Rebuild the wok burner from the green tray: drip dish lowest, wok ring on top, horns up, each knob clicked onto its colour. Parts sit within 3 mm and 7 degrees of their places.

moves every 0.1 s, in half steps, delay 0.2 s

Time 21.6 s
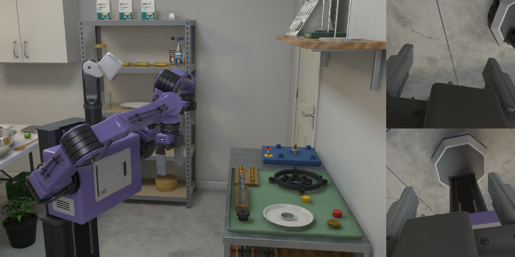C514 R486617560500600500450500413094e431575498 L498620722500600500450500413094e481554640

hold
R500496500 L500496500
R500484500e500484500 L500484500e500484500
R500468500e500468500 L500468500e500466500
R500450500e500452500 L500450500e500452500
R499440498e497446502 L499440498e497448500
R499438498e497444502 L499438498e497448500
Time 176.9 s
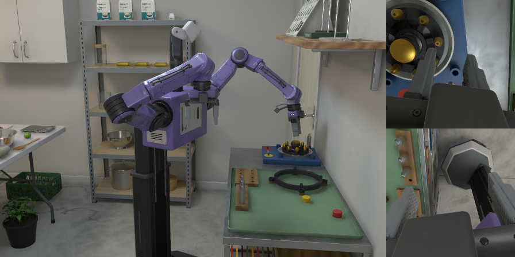C514 R513589608500600500401500489094e440569586 L639637737516598492452500412038e567539776

L418498394498538501500
L417500392498538501500
L417502392500538500500
L417504392498538501500e503496459
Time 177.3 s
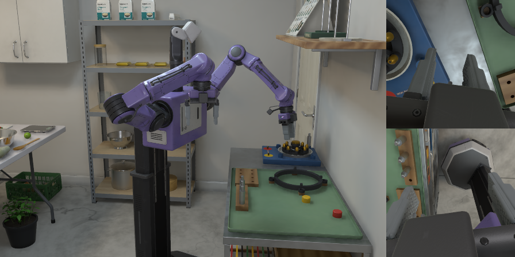C514 R513589608500600500401500489094e440569586 L624636718513598489433501426038e565536771

L418504394498540501500e506500457
L418506394498540501500e508504453
L418508394498538501500
L418508394498538501500
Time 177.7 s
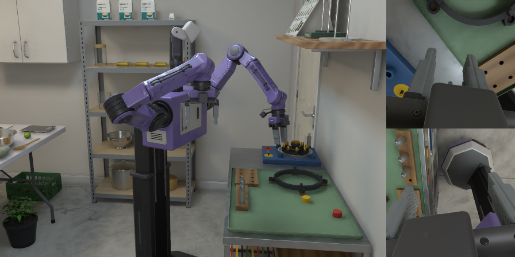C514 R513589608500600500401500489094e440569586 L609637699510598486417501444038e564534762

L419508391498536501500
L420510393500536500500
L418512394500536500500
L418514394498534501500
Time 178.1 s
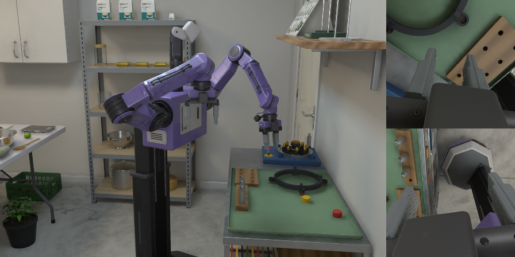C514 R513589608500600500401500489094e440569586 L595638680507599484406501465038e564535751

L418516394498532501500e500528424
L418518394498532501500
L420518393498530501500
L422518396498528501500
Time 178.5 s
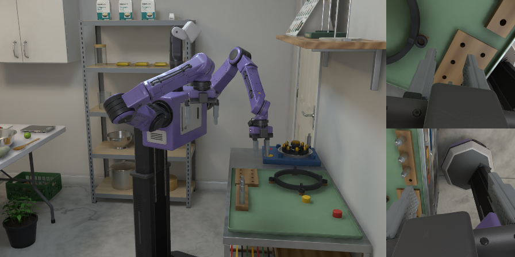C514 R513589608500600500401500489094e440569586 L580640661503599484401501486038e563538737

L424518399497524500500
L434516412497520500500
L445514429498516501500
L462510449498510501500
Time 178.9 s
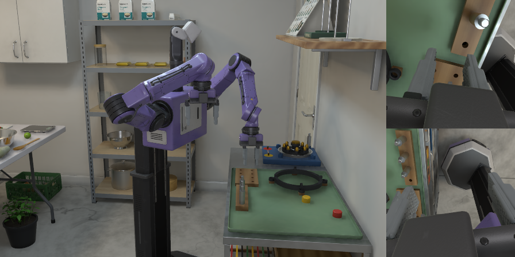C514 R513589608500600500401500489094e440569586 L565644643500599484400500504038e561544722

L477508467498506501500
L489504484
L495500493
hold
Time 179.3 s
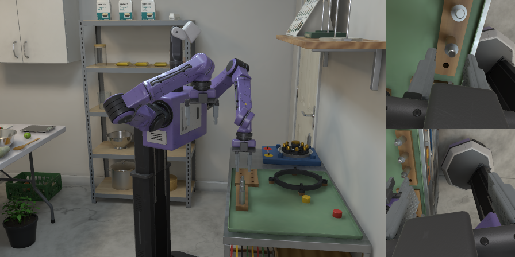C514 R513589608500600500401500489094e440569586 L557646632498599483401500511038e558549714

hold
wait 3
L501500502
hold
hold
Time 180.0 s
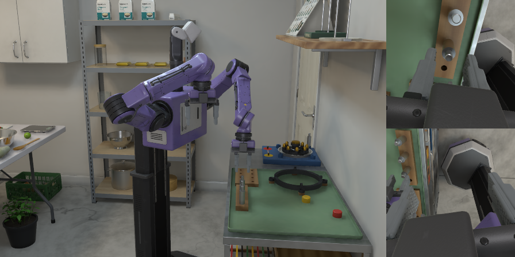C514 R513589608500600500401500489094e440569586 L556646631498598483401500512038e557550713

L501500502
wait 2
L500516500
L502532499
L500546500
L502550499
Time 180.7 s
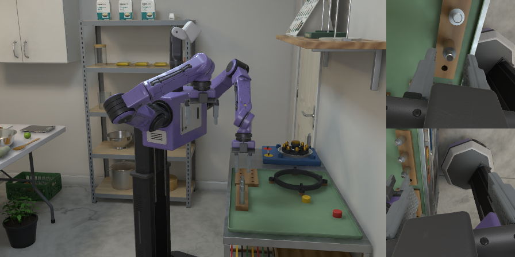C514 R513589608500600500401500489094e440569586 L557648631498598483401500512038e558550713

L500554500e506528484
L500552500e512530486
L500536500499500498500e515526494
L501518502e514516500
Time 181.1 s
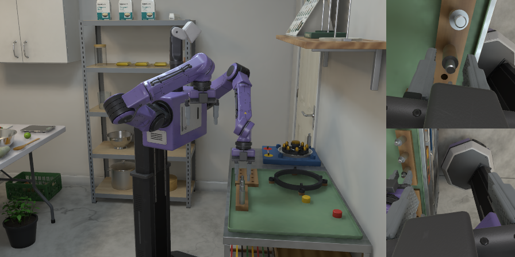C514 R513589608500600500401500489094e440569586 L557657631498598483401500512038e558554710

hold
hold
hold
L500500500500500500462
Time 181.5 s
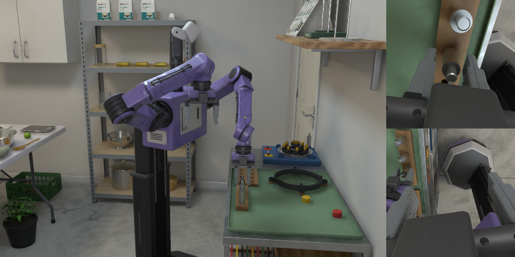C514 R513589608500600500401500489094e440569586 L557661631498598483401501512038e561558709

L500500500
hold
hold
L500498500
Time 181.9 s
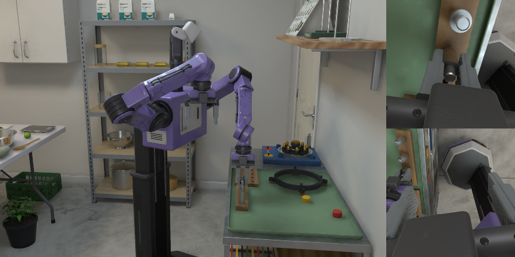C514 R513589608500600500401500489094e440569586 L557661631498598483401501512021e561558709

L500490500
L500478500
L498466501
L502458503
L518454519500494500500
L539456538500488500500
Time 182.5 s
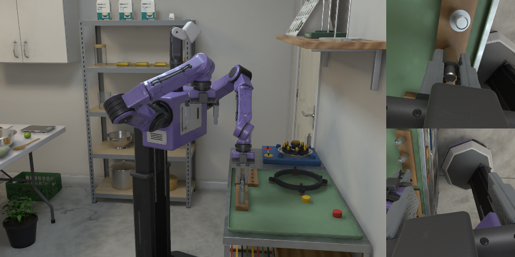C514 R513589608500600500401500489094e440569586 L557657631498598483401500512021e560556710

L564462563500480500500
L583470581501474502500
L593474591501470502500
L595476594501468502500e527468576
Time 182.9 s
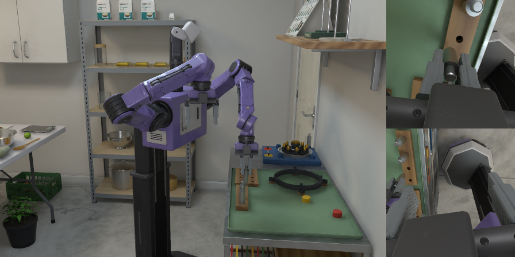C514 R513589608500600500401500489094e440569586 L563650637500598482400501505021e562550717

L595478594502466499500e522472577
L595480594502464499500
L595484594502462499500
L597486596500460500500
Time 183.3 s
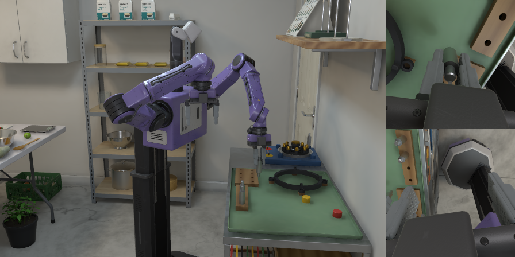C514 R513589608500600500401500489094e440569586 L580645653502598482401500486021e567544731

L597488596500458500500
L597488596502458499500
L597490596502458499500
L597494596502458499500e511500551
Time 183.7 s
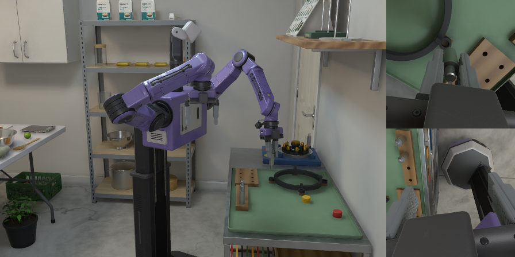C514 R513589608500600500401500489094e440569586 L597643670507598483407500462021e569540744

L597496596500456500500
L597498596500456500500
L598500598502458499500
L597502596502460499500
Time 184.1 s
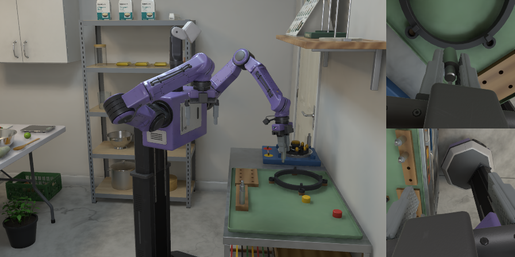C514 R513589608500600500401500489094e440569586 L614641687511598486420500439021e571540753

L595504594502460499500
L595508594500462500500e523526530
L597510596500464500500e527532528
L595512597500466500500e528536527
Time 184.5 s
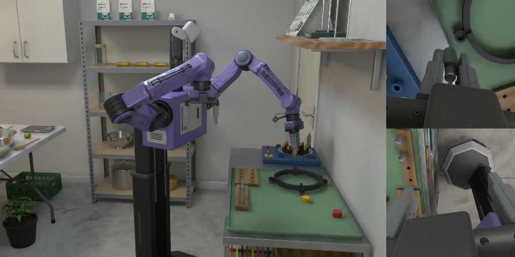C514 R513589608500600500401500489094e440569586 L632642704514598489439500421021e573542759

L594512595502468499500e529538521
L589514589502470499500e530542518
L580512579502476499500
L565512565500482497500
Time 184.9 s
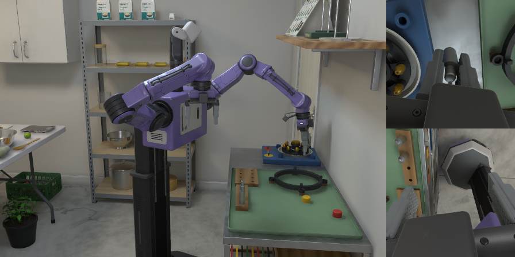C514 R513589608500600500401500489094e440569586 L649644722515599493457500410021e579549764

L545508547500488497500
L528506529499492498500
L513502515500496500500
hold
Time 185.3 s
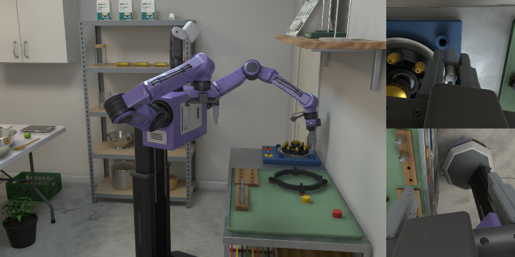C514 R513589608500600500401500489094e440569586 L662646734517598495469500405021e583555766

hold
hold
hold
L499498498
hold
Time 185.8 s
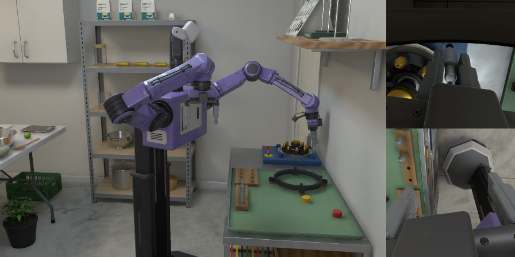C514 R513589608500600500401500489094e440569586 L664647736517598495471500404021e584557766

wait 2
L500508500
L500518500
L500524500
L500524500
L500524500
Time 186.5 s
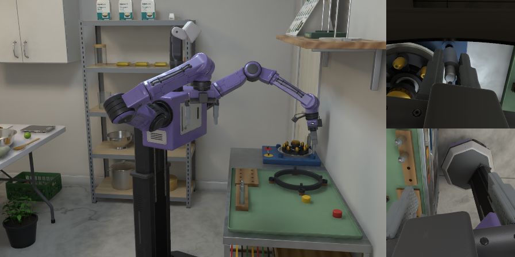C514 R513589608500600500401500489094e440569586 L664648736517599495471500404021e584557766

L498524501
L500518500
L500514500
hold
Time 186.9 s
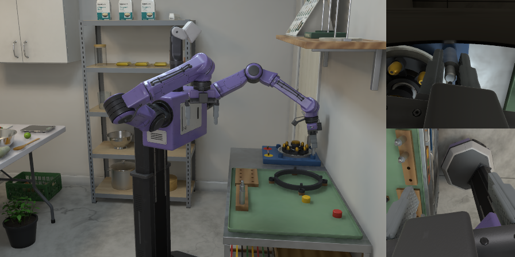C514 R513589608500600500401500489094e440569586 L664653736517599495471500404021e585559765

hold
hold
L498502501500500500513
hold
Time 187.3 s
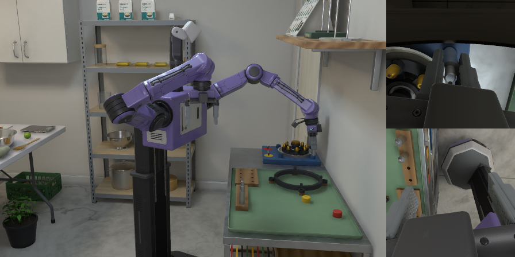C514 R513589608500600500401500489094e440569586 L664654736517598495471500404021e586560765

hold
hold
L500494500
L500484500
L500472500
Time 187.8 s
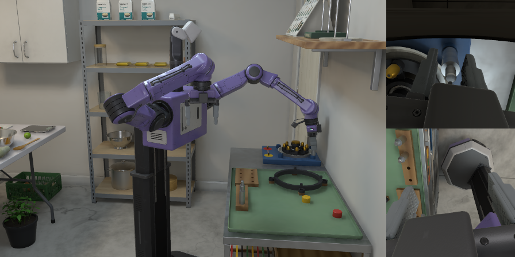C514 R513589608500600500401500489094e440569586 L664655736517598495471500404034e586560765

L499462498
L499454498
L500452500
L490454490500504500500
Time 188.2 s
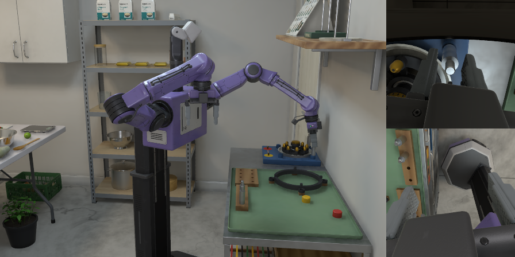C514 R513589608500600500401500489094e440569586 L664649736517598495471500404034e585558766

L474458470500510500500
L450464442499518498504e474460501
L430472422499524498500e469456495
L416480408498528497500e468456489
